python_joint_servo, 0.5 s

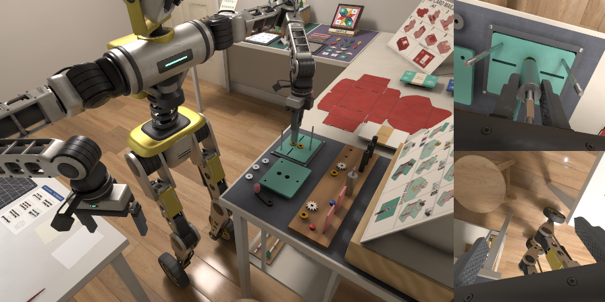R joints 133 92 -132 130 -91 92 -90, 300 -358 196, 0 0 -100, -79 -62 0, 110. L joints 94 85 -117 127 -100 67 50, 307 321 97, 1 -10 -99, -12 99 -10, 27. Torso joints 451. Base. Camera 763 -420 715, -57 50 -65, 71 70 -8
right.servo_j([2.322, 1.610, -2.309, 2.268, -1.583, 1.598, -1.568])
right.gripper.move(0.110)
left.servo_j([1.642, 1.483, -2.037, 2.212, -1.740, 1.176, 0.866])
left.gripper.move(0.027)
torso.move(0.451)
base.move(0.000, 0.000, 0.000)

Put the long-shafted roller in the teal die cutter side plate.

right.servo_j([2.322, 1.611, -2.309, 2.269, -1.583, 1.598, -1.569])
left.servo_j([1.629, 1.398, -2.038, 2.242, -1.825, 1.241, 1.006])
left.gripper.move(0.016)
